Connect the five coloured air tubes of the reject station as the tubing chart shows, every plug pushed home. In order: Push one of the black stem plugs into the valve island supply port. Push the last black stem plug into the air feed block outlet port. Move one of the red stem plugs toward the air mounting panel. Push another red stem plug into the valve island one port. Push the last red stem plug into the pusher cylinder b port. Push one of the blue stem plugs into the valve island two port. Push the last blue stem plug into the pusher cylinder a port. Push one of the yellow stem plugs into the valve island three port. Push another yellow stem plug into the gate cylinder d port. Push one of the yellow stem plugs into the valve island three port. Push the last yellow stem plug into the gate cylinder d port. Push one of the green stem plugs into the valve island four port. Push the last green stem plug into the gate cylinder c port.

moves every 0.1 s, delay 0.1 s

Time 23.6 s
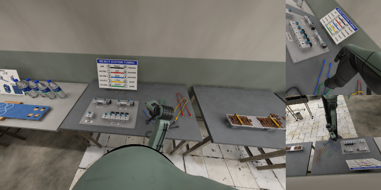C548 R517658348505599512461491592044t519507649i522589631m507553590r487548580e505665262 E485548

R529519473502496498500t502511482i501495500
R529520473502496498500t502511485i501495500
R529520474502496498500t501510491i500495500
R528520475502497498500t500510497i500496500
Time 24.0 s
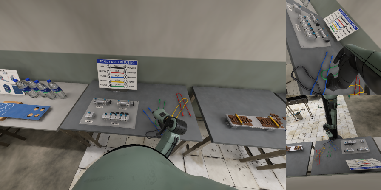C548 R530666336506598517455488588025t522522632i523580631m507553590r487548580e501666251 E485548

R528522475502497498500t500508499
R527525476502496498500t500507500
R525528478502496497500t501502500
R522530481501496497500t500502500
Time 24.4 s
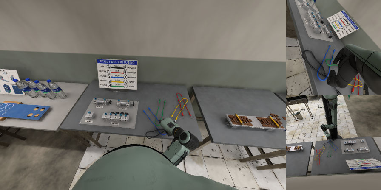C548 R543676325507597522450484585013t522533629i523577631m507553590r487548580e497666246 E485548

R514526488500497498500t500501500
R506520495500498499500t501503498i501495498m500500499r500500499
R502511499t500501500i500499500
Rt500501499i500498499
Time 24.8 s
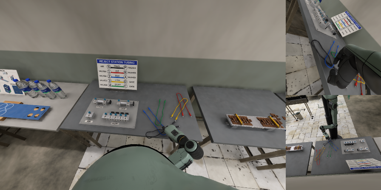C548 R549687320508597525445484582010t522535628i524576631m507553590r487548580e495666245 E485548

Rt500500501i500502501m500500501
Rr500500501
R499501501
R495505506500502500500
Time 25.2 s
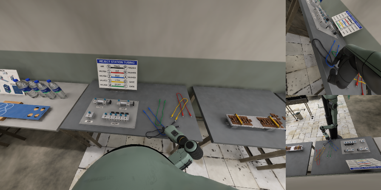C548 R549688320509597524445484582009t522536629i524576631m508552590r487548579e495666245 E485548

R491510511500503500500
R492515509
R496518505500502499500
R499515502
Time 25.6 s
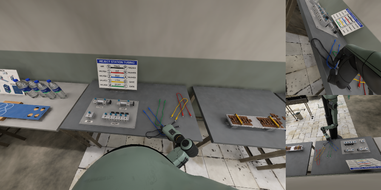C548 R547692323509597524447485584009t522536629i524576631m508552590r487548580e493666243 E485548

R499510501
R500505500
hold
hold
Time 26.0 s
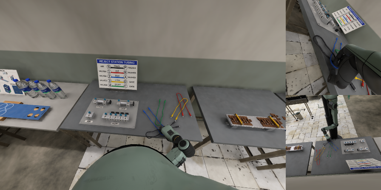C548 R546697324510597523448485584009t522536629i524576631m508552590r487548580e491666242 E485548

hold
Rt500503500i500497500
Rt500505500i500495500
Ri500495500
Ri501495500
Ri501495500
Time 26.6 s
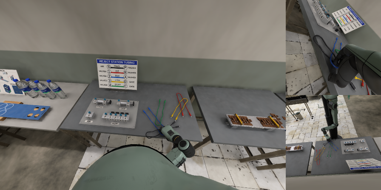C548 R546697324510597524448485584003t523540629i524572631m508552590r487548580e491666241 E485548

Rt500502500i501494500
Rt499503500i500494500
Rt499504500i500494499
Rt500505500i501494499
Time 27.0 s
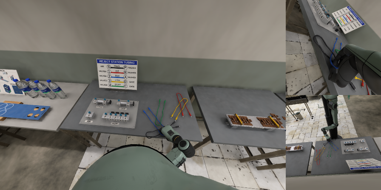C548 R546697324510597524448485584000t522542629i525566631m508552590r487548580e491666241 E485548

Rt500505499i501494498
Rt501508496i502492495m500500499r500500499
Rt502517490i503483489m500500496r500500496
Rt504525484i505476482
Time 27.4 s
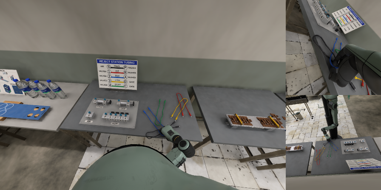C548 R546697324510597524448485584000t522543630i525565632m508552590r487548580e491666242 E485548

Rt504525484m500500496r500500496
Rm500500496r500500497
Rt503524485r500500497
Rm500500496r500500497
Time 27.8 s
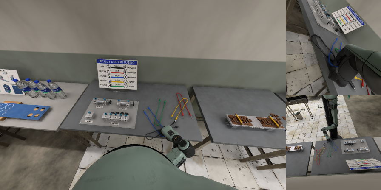C548 R547697324510597524448485584000t523545628i525563630m508553584r487548575e491666241 E485548

Rm500500496r500501497
Rr500501497
R500496501500500499500m501500497r500501497
R499487503498499494500m501501497r500501497
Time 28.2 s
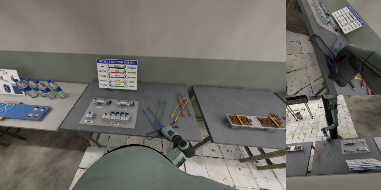C548 R546697324510597524448485584000t523545628i525563630m508553580r487549571e491666241 E485548

R499479506496498489500m500501497
R498473509495498483500r500501498
R497471510494498479500m500501499r500502499
R496473511493498479500
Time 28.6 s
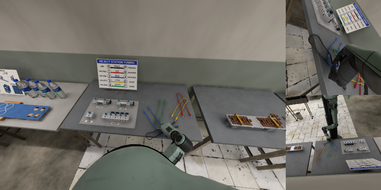C548 R547689326526595519445498584000t523545628i525563630m508554576r487550568e492666241 E485548

R495474512494498479500
R495475512494497479500
R495475513494496479500
R494474513494495479500
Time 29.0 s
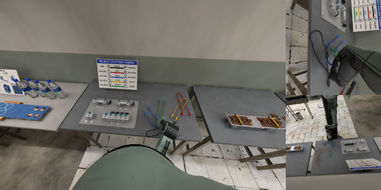C548 R546677331555583511446525581000t523545628i525563630m508554576r487552567e495666243 E485548

R494473513494494479500
R494473513494493480500
R493472513494492480500
R492471514493491480500
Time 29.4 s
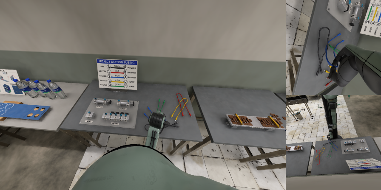C548 R545664337578562510452549572000t523545628i525563630m508554576r487552567e498666250 E485548

R492470515493491481500
R493469516493490482500
R493467517494490483500
R492466517495491485500
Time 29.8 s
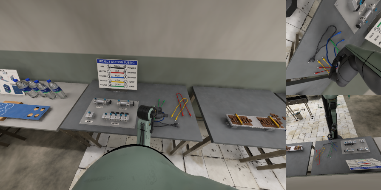C548 R542651342590540516459567561000t523545628i525563630m508554576r487552567e498665260 E485548

R492466517495491487500
R493467518495491489500
R493467519496491490500
R493466520498491491500
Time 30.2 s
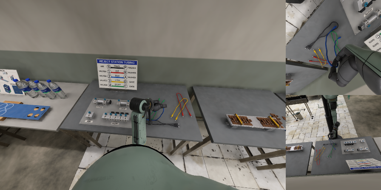C548 R539633352594520529468582548000t523545628i525563630m508554576r487552567e496662273 E485548

R494466520499492492500
R495467520500492494500
R495467521501492495500
R496467522502492495500
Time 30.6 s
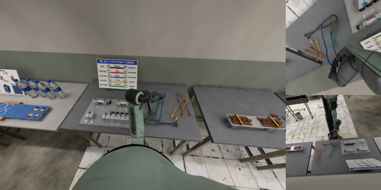C548 R536618361591510541472586542000t523545628i525563630m508554576r487552567e494658287 E485548

R497471521502493496500
R497478515502495497500
R498485509502496498500
R499493504
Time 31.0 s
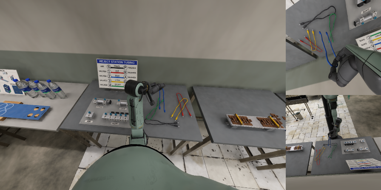C548 R534605370587504550473587541000t523545628i525563630m508554576r487552567e493652298 E485548

hold
hold
hold
hold
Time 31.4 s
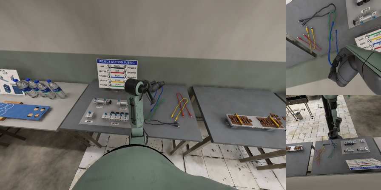C548 R534603371586502551473587542000t523545628i525563630m508554576r487552567e493651299 E485548

hold
hold
hold
hold
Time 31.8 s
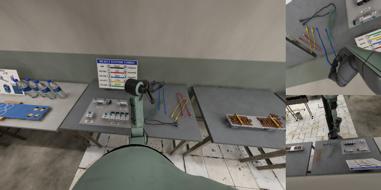C548 R534603371586502551473587542000t523545628i525563630m508554576r487552567e493651299 E485548

hold
hold
hold
hold
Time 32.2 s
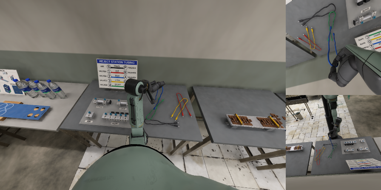C548 R534603371586502551473587542000t523545628i525563630m508554576r487552567e493651299 E485548

hold
hold
hold
hold
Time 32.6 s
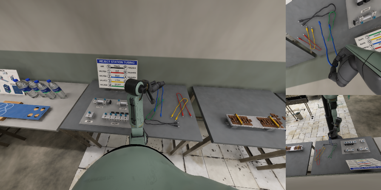C548 R534603371586502551473587542000t523545628i525563630m508554576r487552567e493651299 E485548

hold
hold
hold
hold
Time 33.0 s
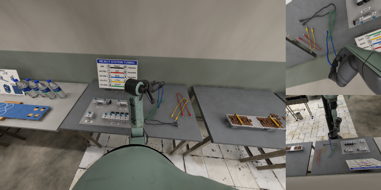C548 R534603371586502551473587542000t523545628i525563630m508554576r487552567e493651299 E485548

hold
hold
hold
hold
